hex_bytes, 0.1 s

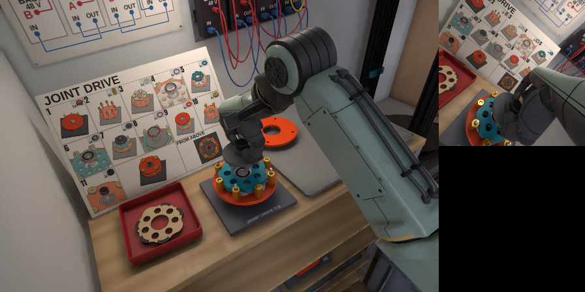R 6 367 444, -1 100 3, -48 -4 88, 15, tips 22 32 129, 23 79 131, 8 54 76, -14 52 67. Base. Camera 504, -7 62 78, 99 11 0

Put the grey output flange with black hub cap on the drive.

8017FA81C800800800FEA800800800800800800800800800800800800800800800
